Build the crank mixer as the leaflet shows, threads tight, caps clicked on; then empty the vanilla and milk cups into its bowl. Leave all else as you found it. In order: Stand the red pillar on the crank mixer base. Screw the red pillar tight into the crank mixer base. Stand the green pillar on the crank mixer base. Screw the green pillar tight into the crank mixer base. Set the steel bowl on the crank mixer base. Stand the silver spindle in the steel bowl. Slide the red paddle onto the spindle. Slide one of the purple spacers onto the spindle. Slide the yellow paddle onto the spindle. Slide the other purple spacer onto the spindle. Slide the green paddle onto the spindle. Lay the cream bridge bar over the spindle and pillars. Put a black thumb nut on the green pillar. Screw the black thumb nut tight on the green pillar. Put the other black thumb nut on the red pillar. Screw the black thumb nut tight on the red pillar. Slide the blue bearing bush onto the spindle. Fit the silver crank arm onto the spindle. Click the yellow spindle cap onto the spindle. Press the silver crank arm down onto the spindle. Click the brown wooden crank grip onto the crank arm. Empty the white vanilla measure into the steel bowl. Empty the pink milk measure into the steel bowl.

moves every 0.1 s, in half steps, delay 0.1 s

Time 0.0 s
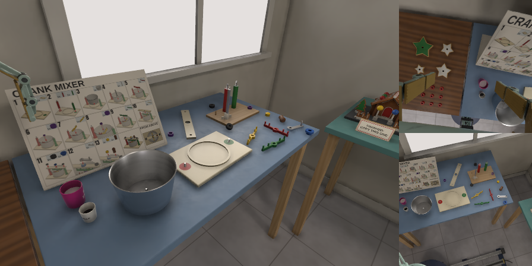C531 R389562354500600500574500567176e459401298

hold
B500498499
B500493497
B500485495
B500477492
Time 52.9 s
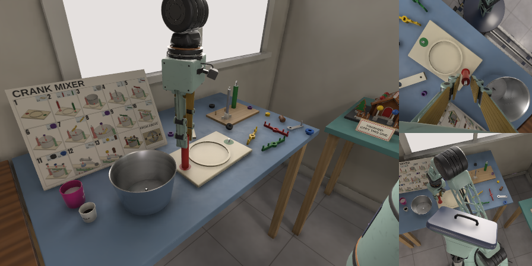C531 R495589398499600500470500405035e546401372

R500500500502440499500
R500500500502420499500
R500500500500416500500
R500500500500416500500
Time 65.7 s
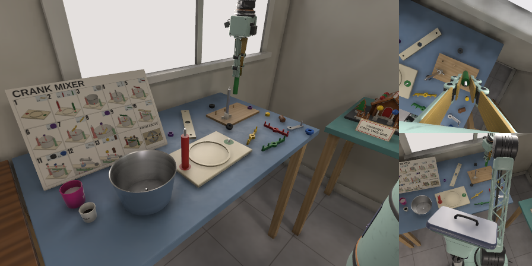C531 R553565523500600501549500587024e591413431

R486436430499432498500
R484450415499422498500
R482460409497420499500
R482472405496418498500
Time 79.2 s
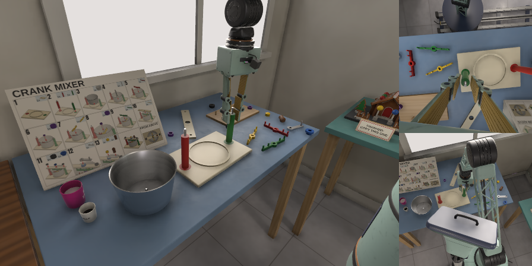C531 R536589438500600500415500448035e571399399

R498500501500502500478
hold
R500500500500500500500
hold
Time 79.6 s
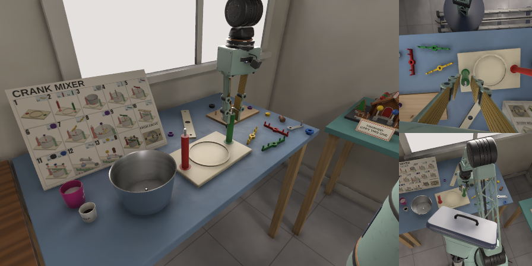C531 R536589438500600500414500448030e571399399

hold
hold
R500500500500506500500
R500500500500534500500
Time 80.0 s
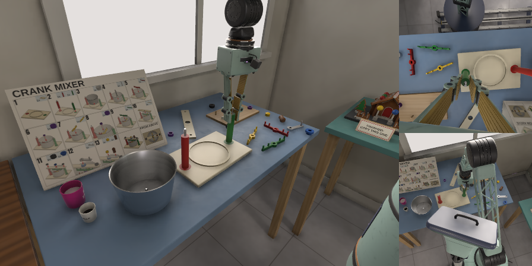C531 R536589438500600500414500449024e571399399

R500500500500564500500
R500500500500578500500
R500500500500582500500
R500500500500582500500
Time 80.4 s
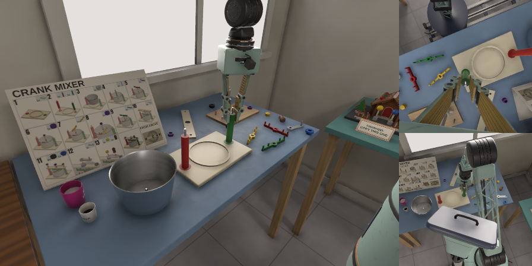C531 R536589438500600500400500493024e571399399

R500500500500580500500
R500500500500580500500
R500500500500582500500
R500500500500582500500
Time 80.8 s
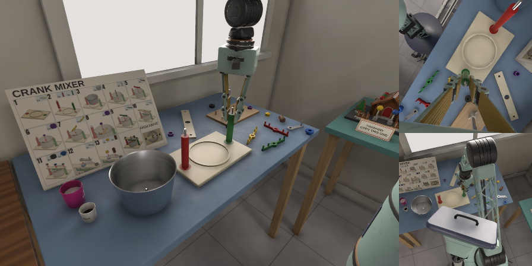C531 R536589438500600500414500551024e571399399

R500500500500582500500
R500500500500582500500
R500500500500580500500
R500500500500580500500
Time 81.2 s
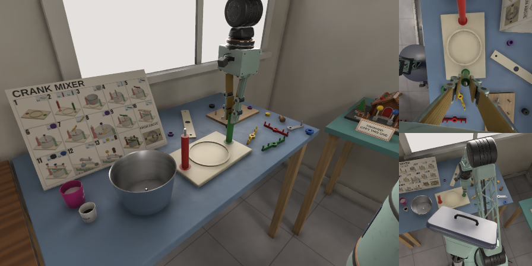C531 R536589438500600500452500588024e571399399

R500500500500580500500
R500500500500580500500
R500500500500582500500
R500500500500582500500
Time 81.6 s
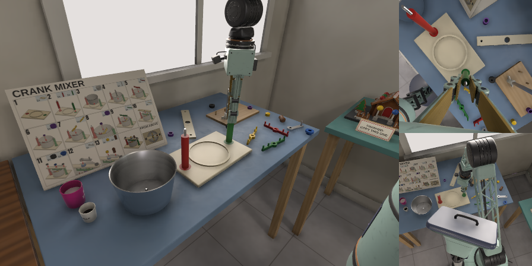C531 R536589438500600500518500598024e571399399

R500500500500582500500
R500500500500582500500
R498500501500582500500
R500500500500580500500
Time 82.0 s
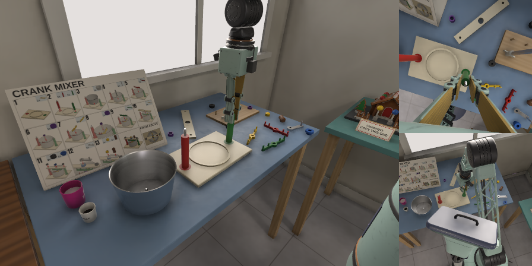C531 R536589438500600500571500570024e571399399

R500500500500580500500
R500500500500582500500
R498500501500582500500
R500500500500582500500
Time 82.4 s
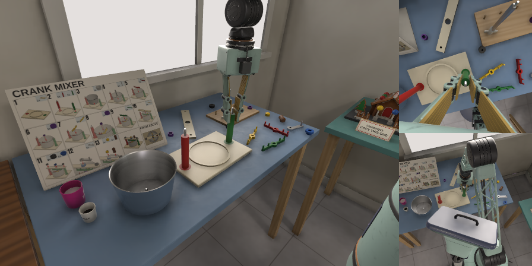C531 R536589438500600500597500524024e571399399

R500500500500580500500
R500500500500580500500
R500500500500582500500
R500500500500582500500
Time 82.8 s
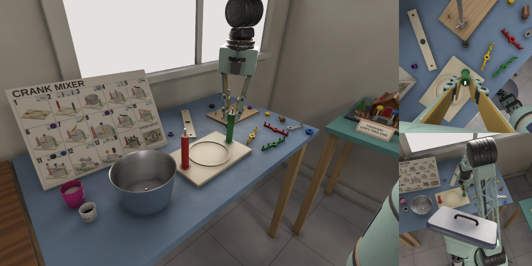C531 R536589438500600500594500465024e571399399

R500500500500580500500
R500500500500582500500
R500500500500582500500
R500500500500580500500
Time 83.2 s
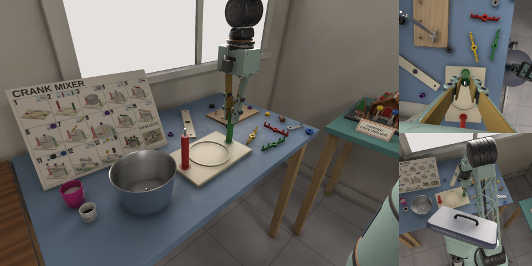C531 R536589438500600500550500413024e571399399

R500500500500582500500
R500500500500582500500
R500500500500580500500
R500500500500580500500
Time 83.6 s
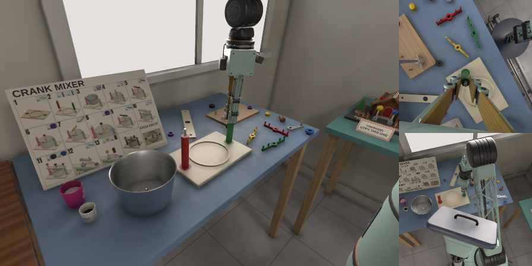C531 R536589438500600500499500400024e571399399

R500500500500582500500
R500500500500576500500
R500500500500548500500
hold
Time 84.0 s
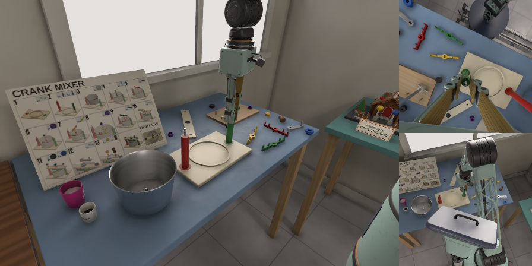C531 R536589438500600500440500420024e571399399

hold
hold
R500500500500500500511
hold
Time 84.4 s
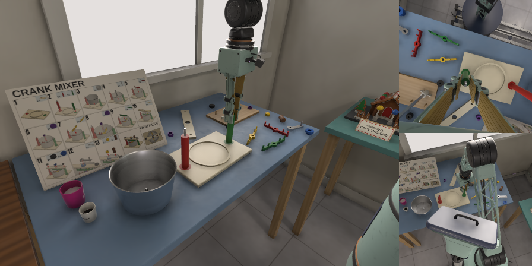C531 R536589438500600500437500422024e571399399

hold
hold
R500500500500482500500
R500500500500450500500
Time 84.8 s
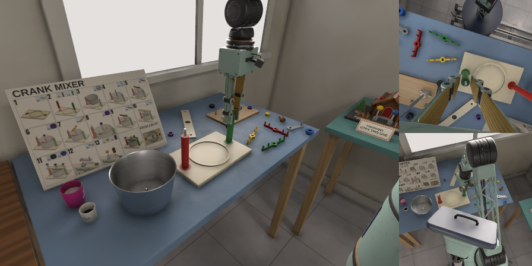C531 R536589438500600500438500421035e571399399

R500500500500426500500
R500500500500418500500
R500500500500418500500
R500500500500418500500
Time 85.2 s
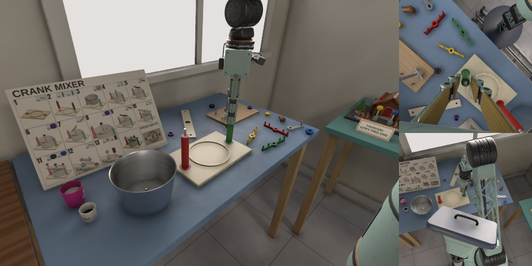C531 R536589438500600500495500400035e571399399

R500500500500418500500
R500500500500418500500
R500500500500420500500
R500500500500420500500
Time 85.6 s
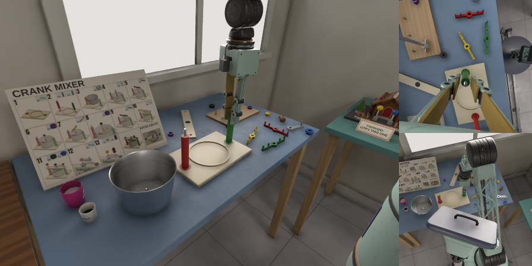C531 R536589438500600500553500415035e571399399

R500500500500418500500
R500500500500418500500
R500500500500418500500
R500500500500420500500
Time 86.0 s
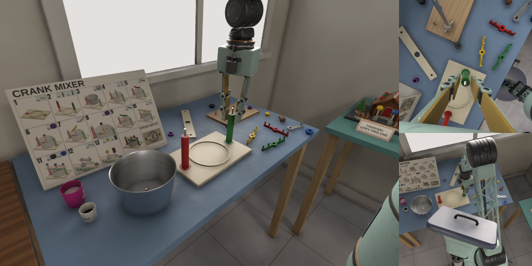C531 R536589438500600500592500461035e571399399

R500500500500420500500
R500500500500418500500
R500500500500418500500
R500500500500418500500
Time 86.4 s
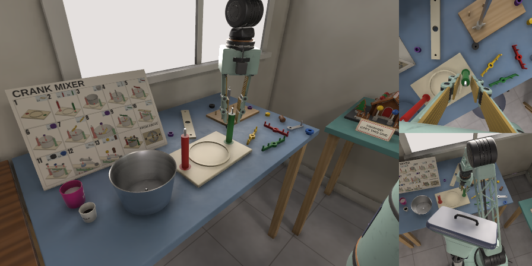C531 R536589438500600500598500521035e571399399

R500500500500420500500
R500500500500420500500
R500500500500420500500
R500500500500418500500
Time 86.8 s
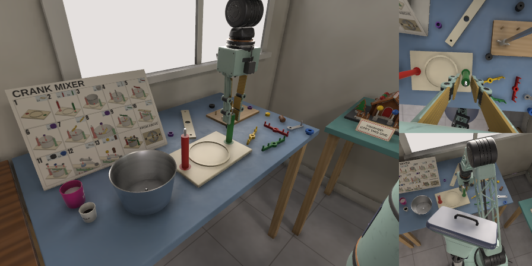C531 R536589438500600500574501567035e571399399

R500500500500418500500
R500500500502418499500
R500500500502420499500
R500500500500420500500
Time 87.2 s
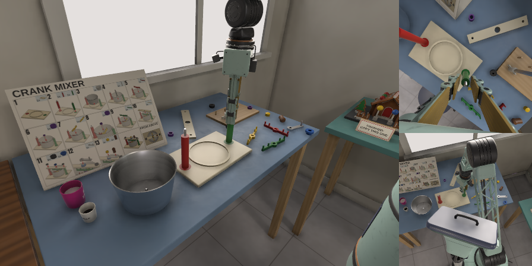C531 R536589438500600500514500599035e571399399

R501500502500418500500
R500500500500418500500
R499500498500420500500
R500500500500420500500
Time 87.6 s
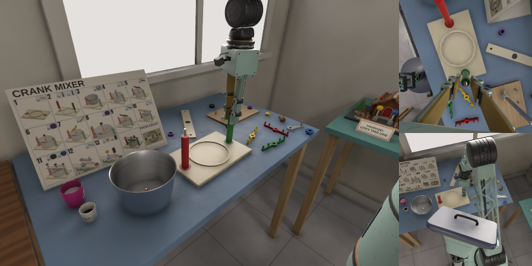C531 R536589438500600500455500589035e571399399

R500500500500418500500
R500500500500420500500
R500500500500420500500
R500500500500418500500
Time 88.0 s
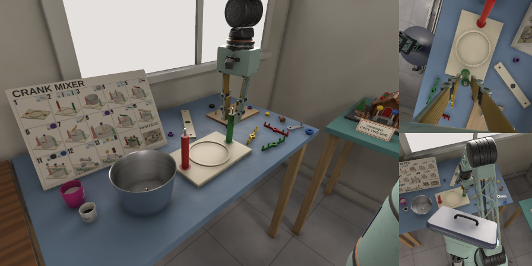C531 R536589438500600500412500547035e571399399

R500500500500418500500
R500500500500420500500
R500500500500420500500
R500500500500418500500
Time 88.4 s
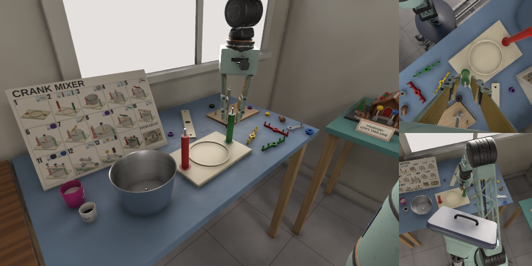C531 R536589438500600500401500489035e571399399

R500500500500418500500
R500500500500438500500
R500500500500470500500
hold
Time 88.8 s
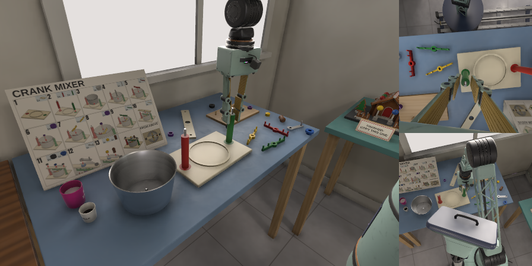C531 R536589438500600500415500447035e571399399

R500500500500500500500
R500500500500500500478
hold
hold
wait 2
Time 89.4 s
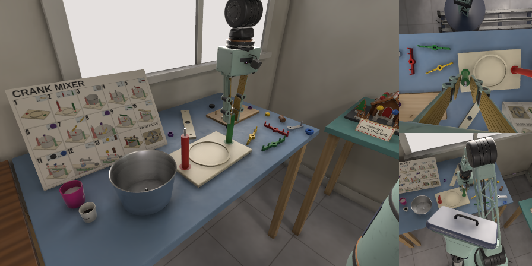C531 R536589438500600500415500447024e571399399

hold
R500500500498518501500
R500500500500550500500
R500500500500574500500
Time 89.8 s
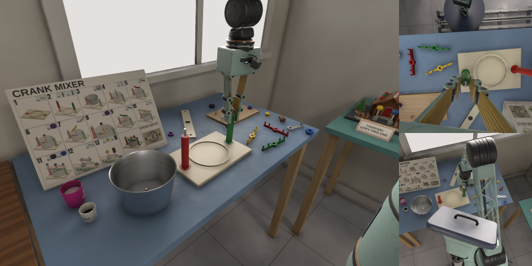C531 R536589438500600500413500451024e571399399

R500500500500582500500
R500500500500582500500
R500500500500580500500
R500500500500580500500
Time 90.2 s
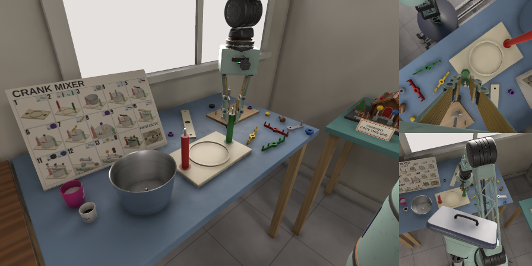C531 R536589438500600500400500507024e571399399

R500500500500582500500
R500500500500582500500
R500500500500580500500
R500500500500576500500
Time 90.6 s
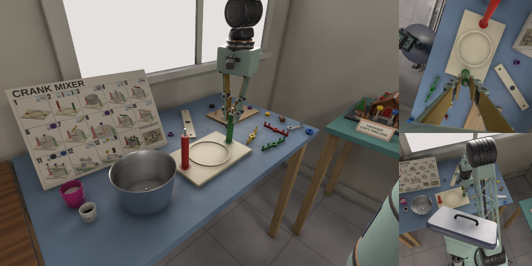C531 R536589438500600500427500568024e571399399

R500500500500556500500
R500500500500538500500
R500500500500530500500
R500500500500526500500
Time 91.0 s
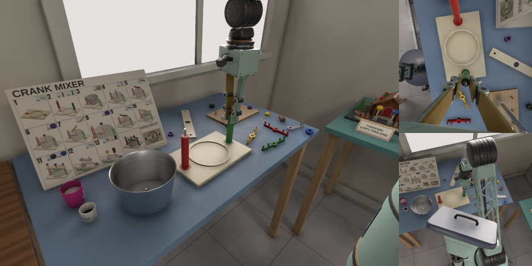C531 R536589438500600500459500591024e571399399

R500500500500526500500
R500500500500526500500
R500500500500528500500
R500500500500538500500
